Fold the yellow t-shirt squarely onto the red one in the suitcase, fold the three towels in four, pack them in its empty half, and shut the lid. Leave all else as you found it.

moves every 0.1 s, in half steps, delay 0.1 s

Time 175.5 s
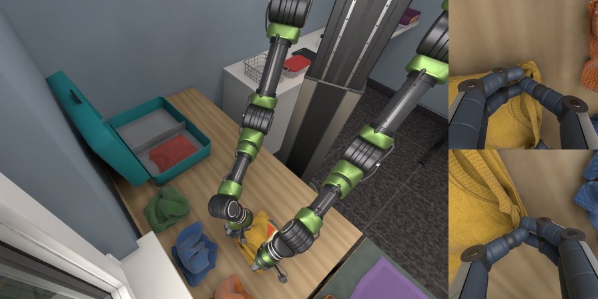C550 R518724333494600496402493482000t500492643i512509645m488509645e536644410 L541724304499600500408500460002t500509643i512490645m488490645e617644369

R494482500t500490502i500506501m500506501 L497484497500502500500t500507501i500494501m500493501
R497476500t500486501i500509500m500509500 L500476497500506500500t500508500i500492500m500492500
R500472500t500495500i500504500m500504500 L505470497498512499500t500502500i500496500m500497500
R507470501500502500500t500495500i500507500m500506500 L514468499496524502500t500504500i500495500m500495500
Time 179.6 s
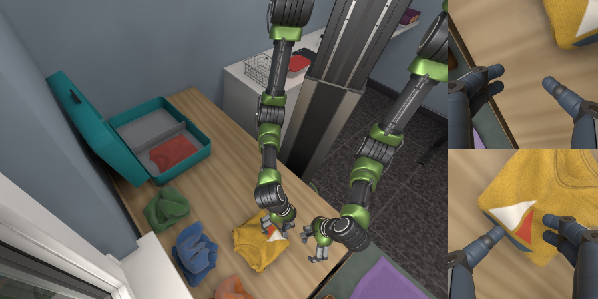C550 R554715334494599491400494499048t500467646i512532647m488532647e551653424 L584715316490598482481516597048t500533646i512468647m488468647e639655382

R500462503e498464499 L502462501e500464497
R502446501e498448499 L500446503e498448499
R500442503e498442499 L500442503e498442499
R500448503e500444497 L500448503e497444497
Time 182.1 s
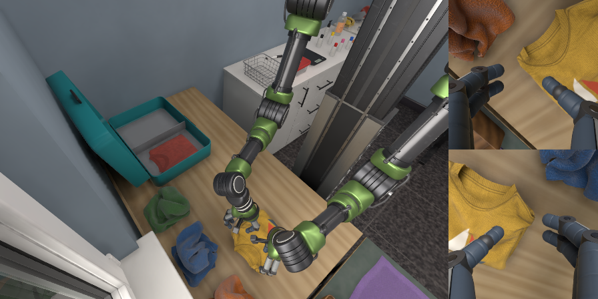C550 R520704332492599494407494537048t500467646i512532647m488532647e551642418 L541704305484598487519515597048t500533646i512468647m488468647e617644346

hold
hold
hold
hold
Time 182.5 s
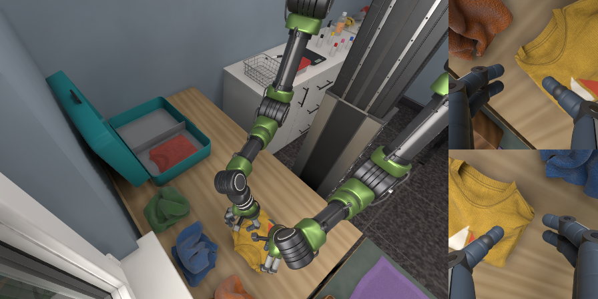C550 R520704332492599494407494536048t500467646i512532647m488532647e551642417 L541704305484598487518516597048t500533646i512468647m488468647e617644346

hold
hold
hold
R501508504499502496500 L499508502503500497500
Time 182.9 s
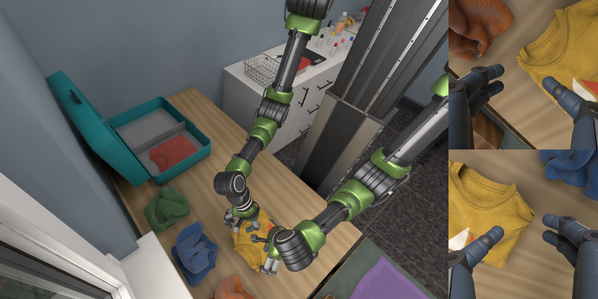C550 R520704332492599494407494536048t500467646i512532647m488532647e551642417 L541704305484598487518516597048t500533646i512468647m488468647e617644346

R497522503501504492500 L496522499506500494500
R494536504502508484500 L493536495512502489500
R494544504501510479500 L491544495518502485500
R494550506500512475500 L489550494521502482500
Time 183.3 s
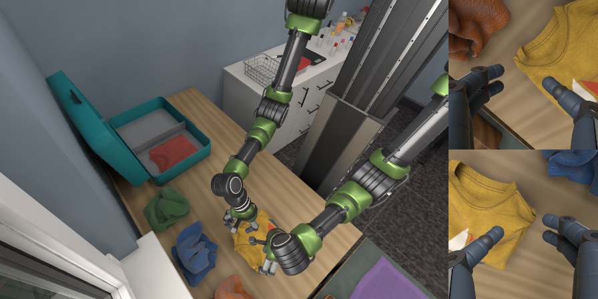C550 R520708332498600495408500539048t500467646i512532647m488532647e549641416 L540709305488599493520510598048t500533646i512468647m488468647e612642342

R494554506499512474500 L491552495523502483500
R496554505499510478500 L493552495523502483500
R498552506 L497550497522502485500
R501546503 L499544497517502487500
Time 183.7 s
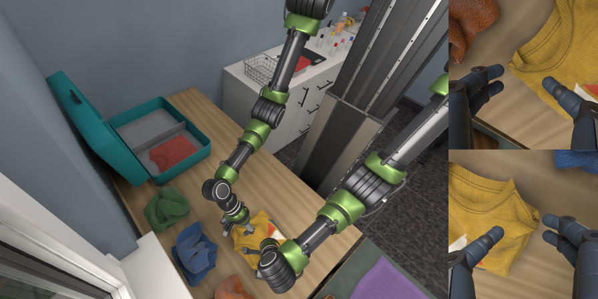C550 R519717333510599494411512545048t500467646i512532647m488532647e544639413 L539717304498600505521495598048t500533646i512468647m488468647e602635334

R501540504 L500538500514500490500
R501524503 L502524501
R501512503
hold
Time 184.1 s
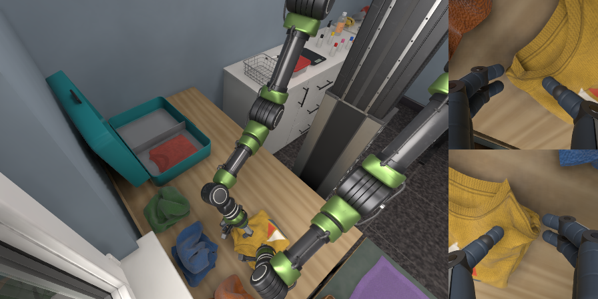C550 R519722333511599494411512545048t500467646i512532647m488532647e543638411 L539723304503599512521488597048t500533646i512468647m488468647e595630327

L501498503
hold
hold
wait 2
L501496503
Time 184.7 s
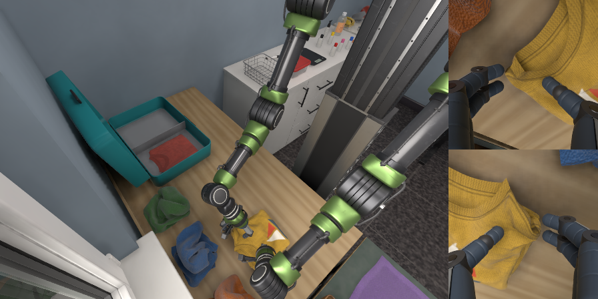C550 R519723333511599494411512545048t500467646i512532647m488532647e543638411 L539723304503599512521488597048t500533646i512468647m488468647e594629327

hold
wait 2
L501500503
R501508503e497508497 L501508503e495504496
R501522503e497522497 L501522503e495520496
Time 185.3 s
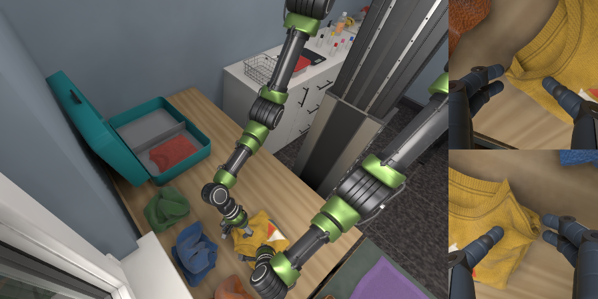C550 R519723333511599494411512545048t500467646i512532647m488532647e543638411 L539723304503599512521488597048t500533646i512468647m488468647e594630327

R501536503e497536497 L501534503e495534496
R502536501e497538497 L502536501e497536497
R500526500e497526497 L502524501e497526497
hold
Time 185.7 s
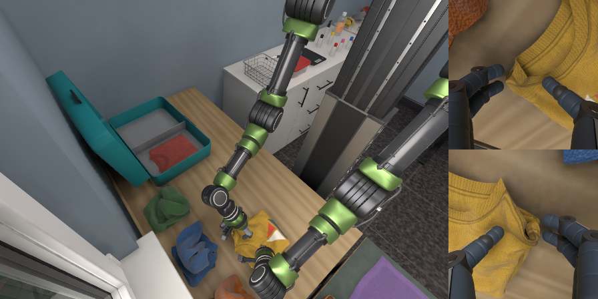C550 R519728333511599494411512545048t500467646i512532647m488532647e543644411 L539728304503599512521488597048t500533646i512468647m488468647e594635327

R501504503
hold
hold
hold
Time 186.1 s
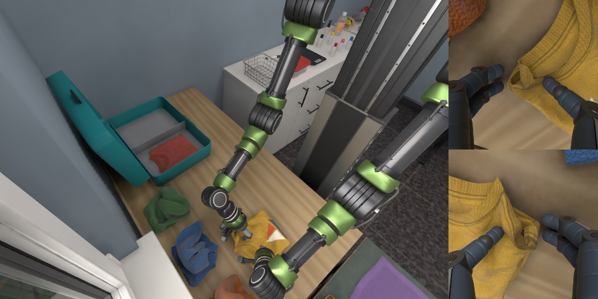C550 R519728333511599494411512545048t500467646i512532646m488532647e543644411 L539729304503599512521488597048t500533646i512468647m488468647e595636327

hold
R504502501t500501500i500499500m500499500 L502500505t500498499i500502499m500502499
R509504499t500508498i500495499m500494499 L503500510t500491498i500507499m500507499
Rt500503500i500497500m500497500 L502502511t500495500i500505500m500505500
R511506498t500505500i500495500m500495500 L502502511t500496500i500504500m500504500
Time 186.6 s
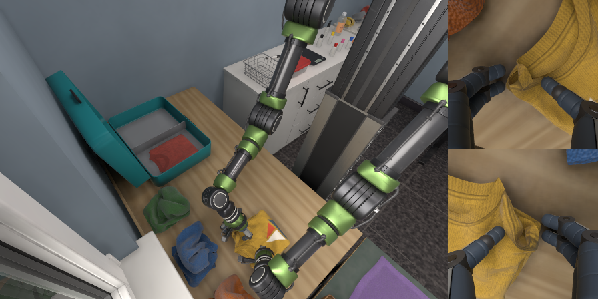C550 R520729333511599494411513545042t500470645i512529646m488528646e543644411 L539729305503599512521488597038t500528645i512473646m488472646e595636328

R509506499t500504501i500496501m500496501 L503502510t500497501i500504501m500504501
R509508499i500496500m500495500 L503502510t500494499i500505499m500504499
R509508499t500504501i500495500m500495500 L503502510t500481494i500515496m500515496
R509508499t500504501i500495500m500494500 L503502510t500470486i500525491m500525491
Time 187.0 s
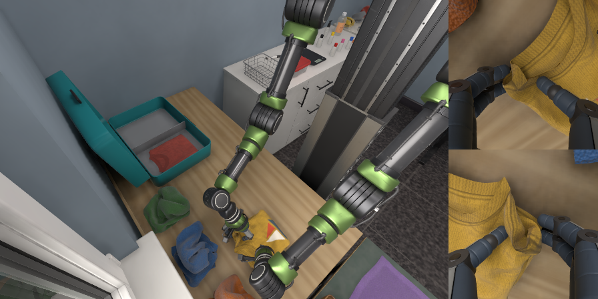C550 R521729332511599494412513545033t500474645i512525647m488524647e543644411 L539729306503599512521488597027t500522644i512479646m488478646e596637329

R511508500t500504500i500495500m500495500 L503502510t500469484i500525490m500525490
R511508500t500504500i500495500m500495500 L503500510t500478488i500520492m500520492
Rt500504500i500495500m500496500 Lt500483492i500516494m500516494
Lt500485494i500515495m500514496
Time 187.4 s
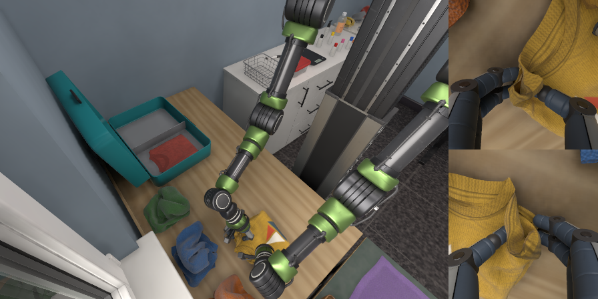C550 R522729331511599494412513545023t500479645i512519647m488519647e544644411 L539729307503599512521488597003t500509639i512489643m488489643e597638330

Rt500502500i500497499m500497499 Li500514495
Rt500514495i500488496m500487495 Lt500483492i500516494m500515494
R503508503t500526488i500479491m500478491 Lt500480490i500519492m500518492
Rt500530484i500476489m500475489 L503500503t500479489m500519491
